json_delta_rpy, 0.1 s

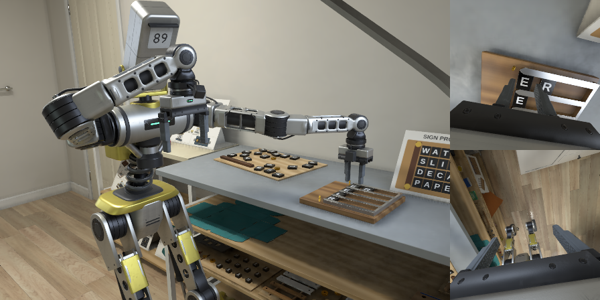R 386 -120 307, 0 0 -100, 0 -100 0, 110. L 506 554 59, 0 0 -100, 100 -1 0, 40. Base. Camera 1125 -717 519, -69 68 -24, 71 70 -4

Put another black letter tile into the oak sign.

{"left": {"position": {"x": -7.0, "y": 9.2, "z": 8.5}, "rotation": {"roll": 1.3, "pitch": -0.1, "yaw": -0.8}}}
